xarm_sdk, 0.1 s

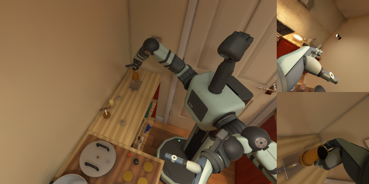R 273 -597 179, 1 -1 -100, -29 -96 1, 39, tips 10 14 104, 17 66 105, 4 64 105, -11 57 102. L 501 311 631, 90 -44 1, -44 -90 5, 81, tips 13 10 103, 18 -89 104, 3 -89 105, -11 -90 102. Base. Camera 610 389 1078, -23 -62 -75, -94 34 0
right.set_servo_cartesian([272.8, -596.8, 179.4, 179.6, -0.9, -16.9])
right.set_gripper_position(408)
right.move_thumb(9.7, 13.7, 104.1)
right.move_index(17.5, 66.2, 105.4)
right.move_middle(3.9, 63.6, 105.3)
right.move_ring(-10.5, 57.3, 102.0)
left.set_servo_cartesian([500.5, 311.2, 631.2, 76.1, -87.3, 77.6])
left.set_gripper_position(850)
left.move_thumb(12.6, 10.3, 103.3)
left.move_index(17.7, -89.0, 104.3)
left.move_middle(3.4, -89.5, 105.3)
left.move_ring(-10.6, -90.1, 102.1)
base.move(0.0, 0.0, 0.0)

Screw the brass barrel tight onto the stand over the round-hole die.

right.set_servo_cartesian([277.4, -595.7, 179.2, 179.5, -0.9, -43.9])
right.set_gripper_position(247)
right.move_thumb(17.7, 50.7, 91.1)
right.move_index(16.5, 40.2, 98.4)
right.move_middle(4.5, 47.9, 100.4)
right.move_ring(-10.5, 57.3, 102.1)
left.set_servo_cartesian([500.8, 311.3, 631.2, 75.1, -87.3, 78.6])
base.move(0.1, 0.1, 0.0)
